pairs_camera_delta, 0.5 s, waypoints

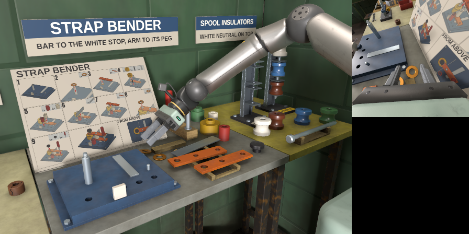R -88 67 888, -70 70 -14, -39 -21 90, 51. Camera 404, -2 -94 -33

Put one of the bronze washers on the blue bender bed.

position x=-8 y=+32 z=+8 rotation rx=-0.3 ry=-0.1 rz=+0.4
